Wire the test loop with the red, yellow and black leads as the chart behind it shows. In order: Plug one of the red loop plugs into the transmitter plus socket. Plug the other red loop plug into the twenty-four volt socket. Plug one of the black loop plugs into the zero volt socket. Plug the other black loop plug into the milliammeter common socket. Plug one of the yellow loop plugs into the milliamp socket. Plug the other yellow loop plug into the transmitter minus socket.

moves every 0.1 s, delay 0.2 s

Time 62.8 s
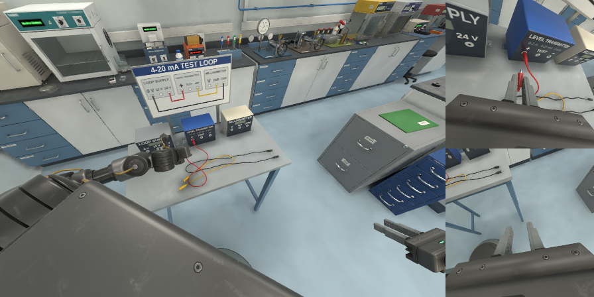C548 R619625280481571568597500526029e648556175 L448644370513563576595470509011e370608293 E525549

L463511498499486497500
L476515505499490498500
L487513509500495499500
L495508507500498499500
hold
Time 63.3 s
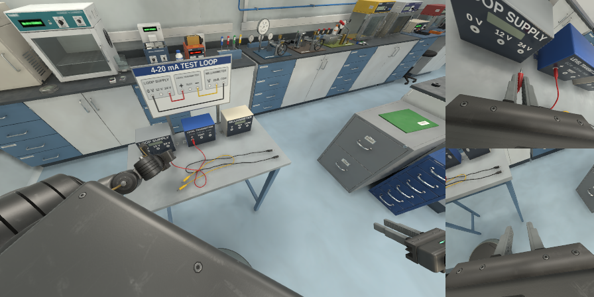C548 R619625280482571568597500526029e648556175 L430650368498565576588465531011e368610281 E525549

L501500500500500500500
hold
hold
hold
hold
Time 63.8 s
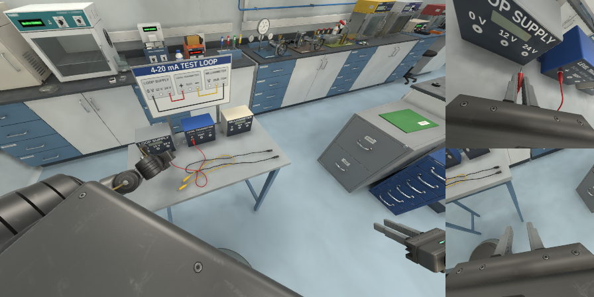C548 R619625280482571568597500526029e648556175 L429651369498564576588465532011e368610281 E525549

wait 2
L498499508
L495499516500499500500
L493499519
L494500517
L495499513
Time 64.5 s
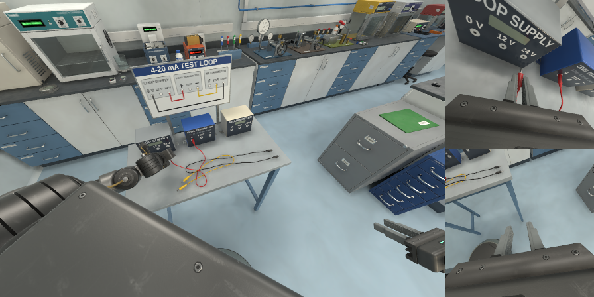C548 R619625280482571568597500526029e648556175 L428651373497564577588465533011e367606287 E525549

L496500510
L497500508
L497500508
L498500505
hold
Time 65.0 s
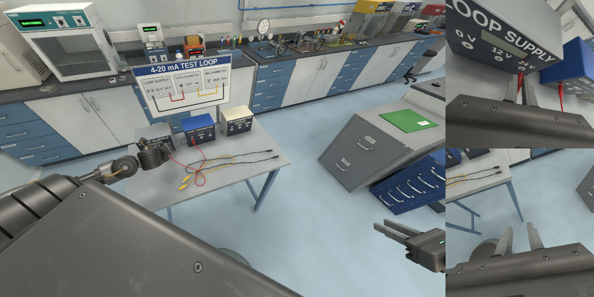C548 R619625280482571568597500526029e648556175 L426651379497564576588465533011e366604290 E525549

hold
L498500506
L496500510
L495500513
L495500514
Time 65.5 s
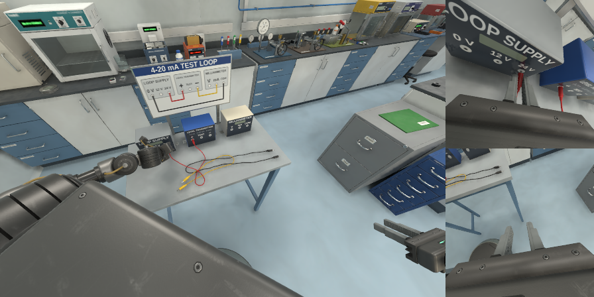C548 R619625280481571568597500526029e647556175 L425651381498565576588465533011e366604292 E525549

L495501513
hold
hold
hold
L498500504
L500500499
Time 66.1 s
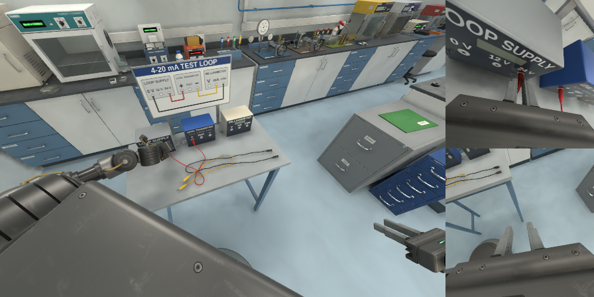C548 R619625280481571568597500526029e647556176 L425651382498565576588465533011e366603293 E525549

L501500498
hold
hold
hold
hold
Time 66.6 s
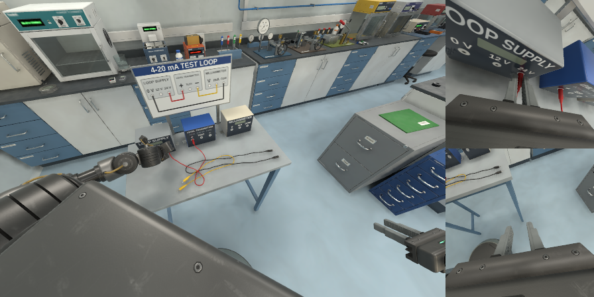C548 R619625280482571568597500526029e648556175 L425651381497564576587465533011e367604291 E525549

L501500498500500500520
hold
hold
hold
hold
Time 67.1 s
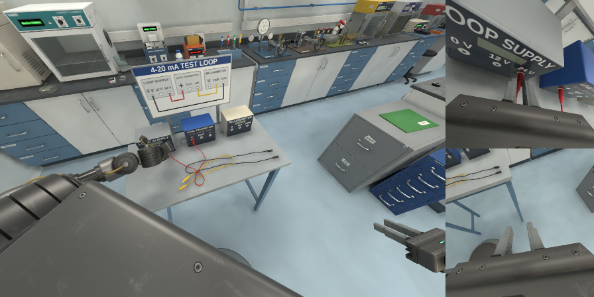C548 R619625280482571568597500526029e648556175 L425651381497564576588465533027e367604291 E525549

hold
hold
hold
hold
L501492493
L503485486
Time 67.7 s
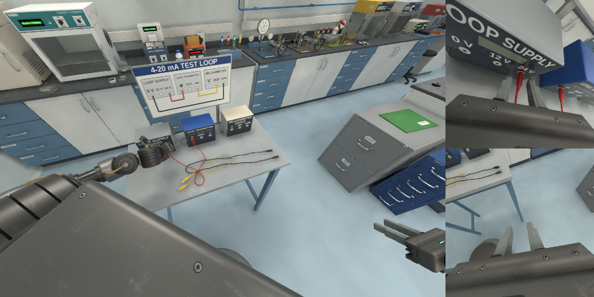C548 R619625280482571568597500526029e648556175 L425651381497564576587465533031e367604291 E525549

L513480481500503501500
L524481481501508502500
L539487489501513503500
L551496496502517504500
L557499502502519504500
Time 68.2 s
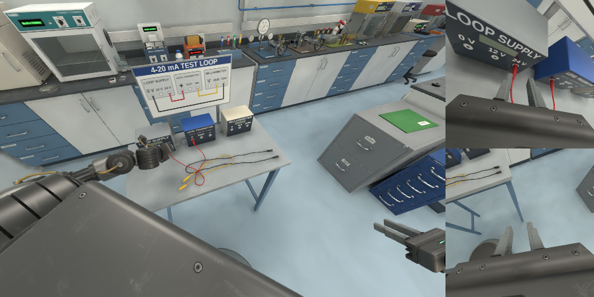C548 R619625280482571568597500526029e648556175 L432643373501564577590466527031e366602293 E525549

L557501501502519504500
L557499502502519504500
L556501500502519504500
L556500500502520504500
L556501500502520504500e531515519
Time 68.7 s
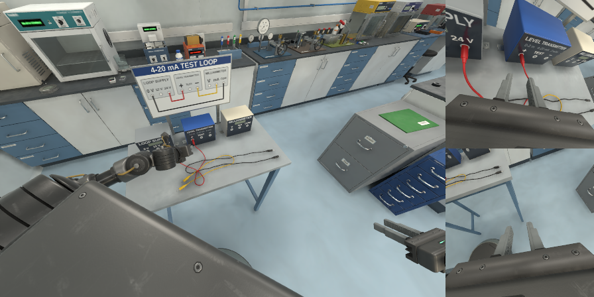C548 R619625280482571568597500526029e648556175 L461642373521562576596473495031e381616300 E525549

L555501500502519503500
L555501499502519503500
L555501499502519504500
L556500500502520504500
L556501500502520504500
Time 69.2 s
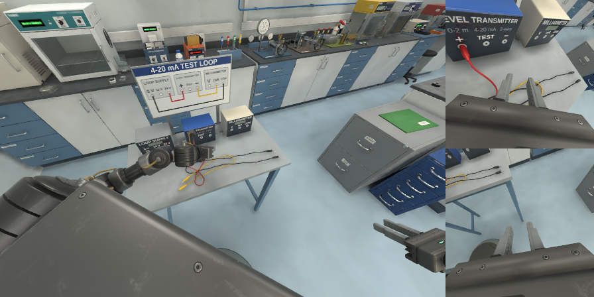C548 R619625280482571568597500526029e648556175 L489643373542561567590480462031e399622311 E525549

L555501499502519504500
L556501498502519504500
L554500498502519504500
L554500498502519504500
L554501499502520504500e545493520
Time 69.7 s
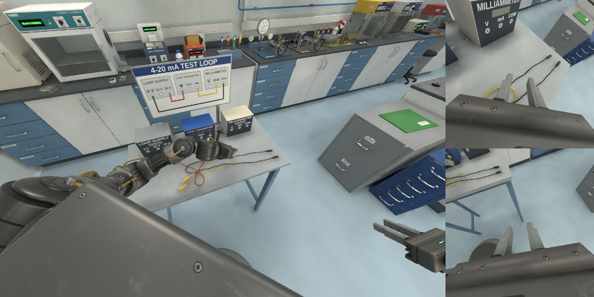C548 R619625280482571568597500526029e648556175 L518643373558563553573489433031e419622323 E525549

L554501499502519504500
L554501498502519504500
L553501498502519504500
L551504498502518504500
L543511500502514503500
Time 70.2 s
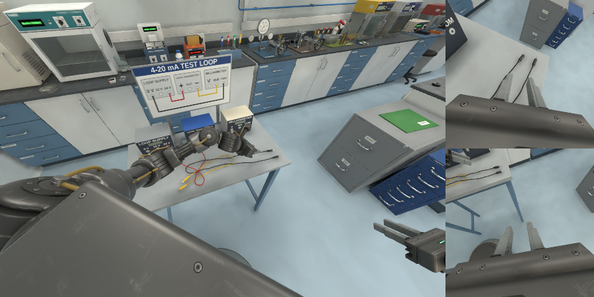C548 R619625280482571568597500526029e647556175 L546644372568566533547496412031e442616332 E525549

L532519501501510502500
L519520501500505501500
L510517501500502501500
L503510501
hold
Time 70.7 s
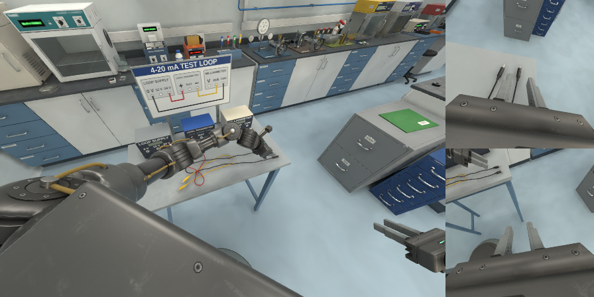C548 R619625280482571568597500526029e647556175 L563651372570568521529500404031e457612334 E525549

hold
hold
L506508503
L512516505
L516520505500500499500
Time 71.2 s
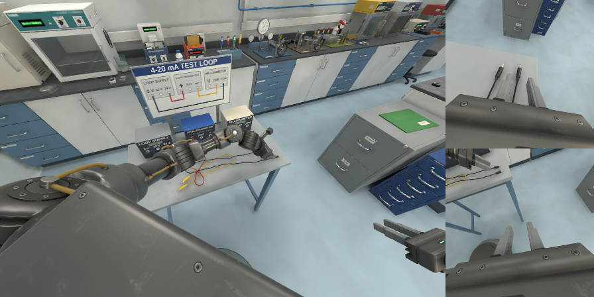C548 R619625280482571568597500526029e648556175 L565654372570568521529500404031e458612334 E525549

L514519505
L512516503
L508511503501499500500
L504506502
hold
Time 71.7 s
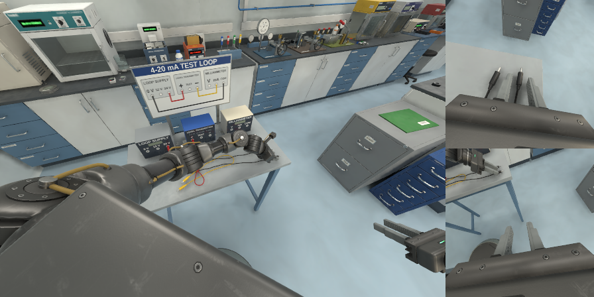C548 R619625280482571568597500526029e647556175 L572663374570568521529500404031e466612332 E525549

hold
L500501500500500500470
hold
hold
hold
hold
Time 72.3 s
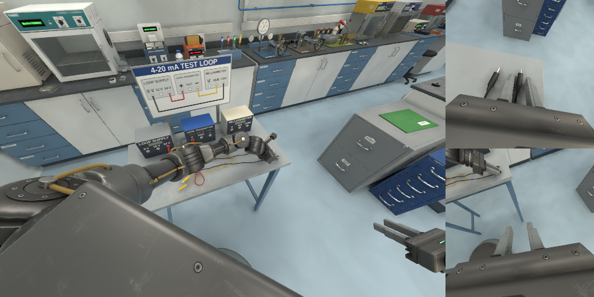C548 R619625280482571568597500526029e648556175 L572663374570568522530500404011e466612332 E525549

hold
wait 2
L500492501500498500500e499502499
L498481501500496500500e495502500
L489472500499493500500e485504501
L477470498499490499500
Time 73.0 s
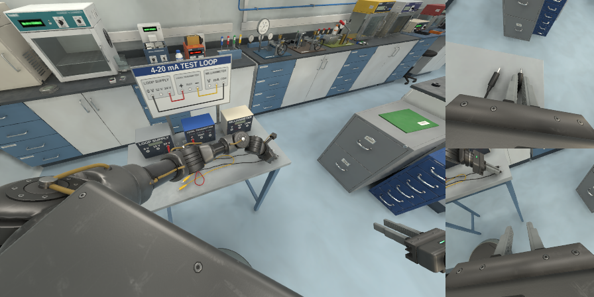C548 R619625280481571568597500526029e647556175 L572661375570568523531500405010e465612332 E525549

L462477497500487499500
L450484496500486499500
L444491495499486499500
L443493494499485499500e453516486
L443494494499485499500e456515484
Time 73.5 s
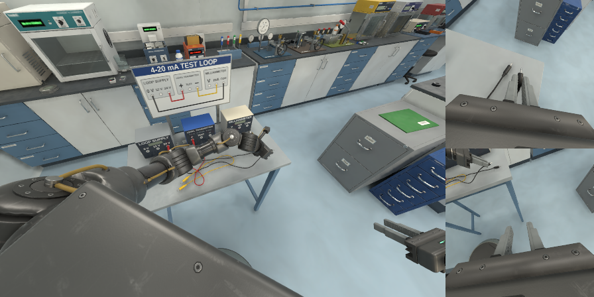C548 R619625280481571568597500526029e647556175 L555649373565567536550499413010e446619330 E525549

L443493494500485499500
L443493494500485499500
L443494494499485499500
L442495495499485499500
L442495494499485500500e462501484
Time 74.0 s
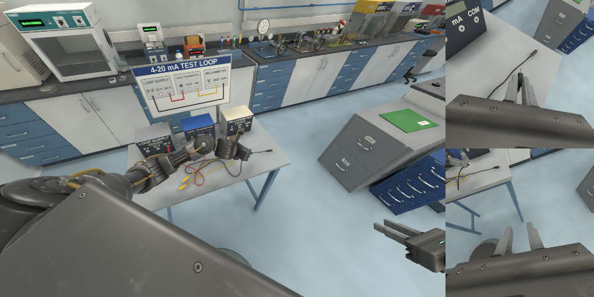C548 R619625280481571568597500526029e647556175 L526645370555566552570497429010e424624323 E525549

L442496494500485500500e463499483
L442497494500484500500
L442498494499484499500
L442498494499484499500
L442500494499485499500
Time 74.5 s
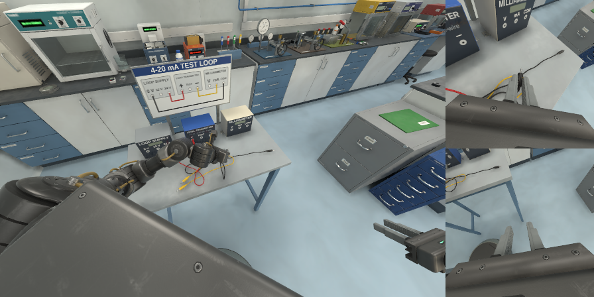C548 R619625280481571568597500526029e647556175 L496643367540566564587495451010e404622315 E525549

L441501493499484500500
L441502493499484500500
L441502493499484500500e461483480
L444503493499485499500e469501457
L448503493499486499500e481521437
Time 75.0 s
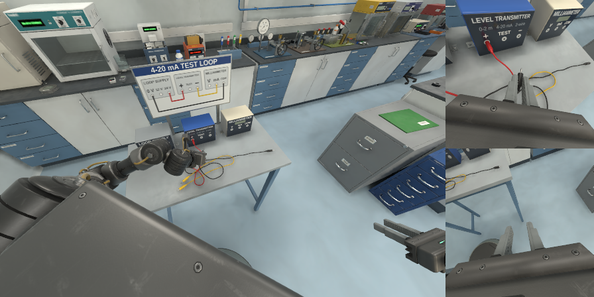C548 R619625280481571568597500526029e648556175 L467642364523566572597493476010e384612309 E525549

L448503493500486499500e497532427
L443502492500484500500e508534425
L440503492500483500500e513529431
L439503492500483500500e513520440
L441504491500484500500e511513450
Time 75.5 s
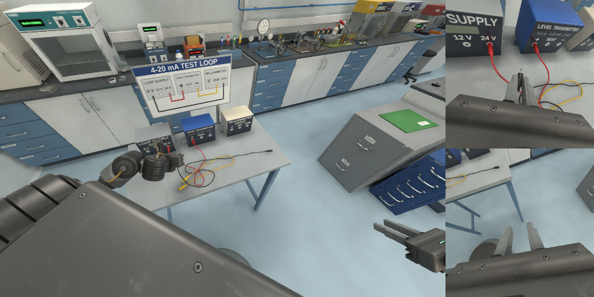C548 R619625280481571568597500526029e648556175 L439644361505566575600491501010e381624275 E525549

L443503492500484500500e509507459
L449506496500485499500e524515464
L458510502500488499500e544527471
L472513506500491500500e558533480
L485513508499494500500e559530489
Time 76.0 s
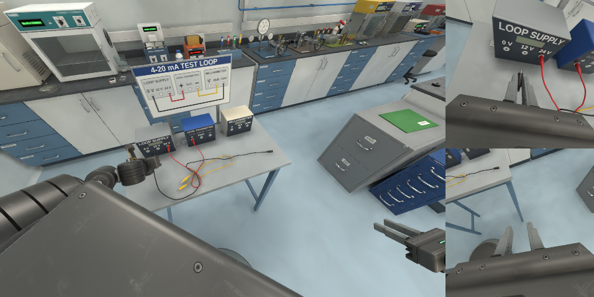C548 R619625280482571568597500526029e648556175 L411646358487567573596489527010e389631255 E525549

L494509507e543520496
L499504504500499500500e523510498
hold
hold
L500500500
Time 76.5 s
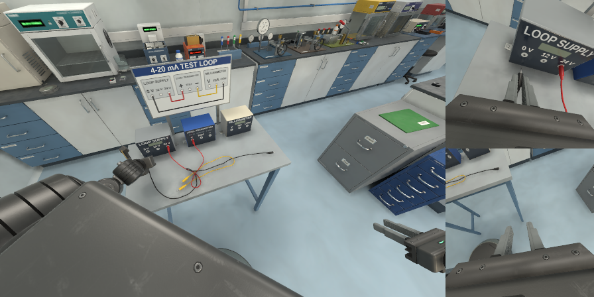C548 R619625280481571568597501526029e647556175 L405651360481567572593490534010e405639252 E525549

hold
hold
hold
hold
hold
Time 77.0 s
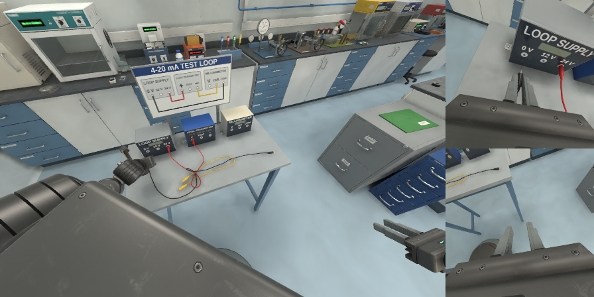C548 R619625280481571568597500526029e647556175 L405651360481567572593490534010e405639252 E525549

L498500508
L495500515500499500500
L494500519
L494500517
L495499513
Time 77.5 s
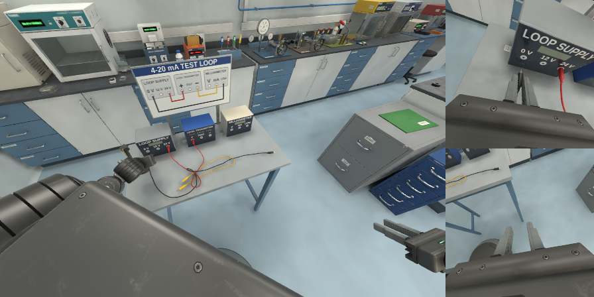C548 R619625280482571568597500526029e648556175 L404651364481567571593490535010e405640257 E525549

L496499510
L497499508
L497500507
hold
hold
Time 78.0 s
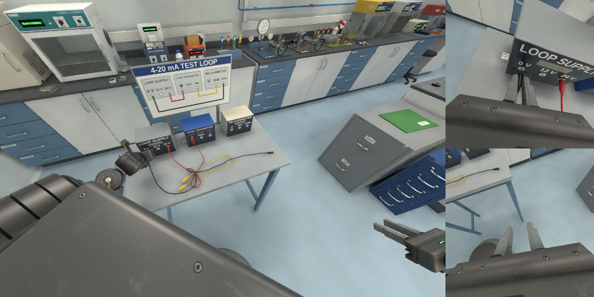C548 R619625280482571568597500526029e648556175 L402651370481567571593490535010e403639262 E525549

hold
L498500505
L497500509
L496501512
L495501513
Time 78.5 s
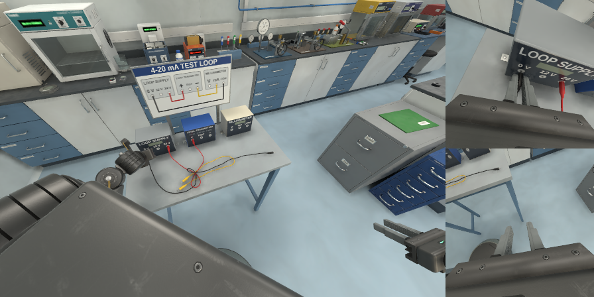C548 R619625280481571568597500526029e647556175 L401651372481567571593490535010e403639264 E525549

hold
hold
L495501510
hold
hold
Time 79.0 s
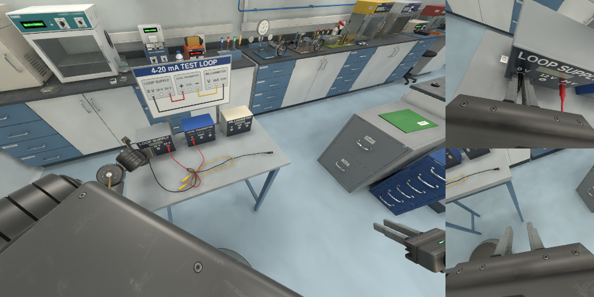C548 R619625280481571568597500526029e647556176 L400651374481568571593490535010e402639267 E525549

L498500505e501501497
L500500500e502501493
L500500499e501501493
L501500499
L501500499
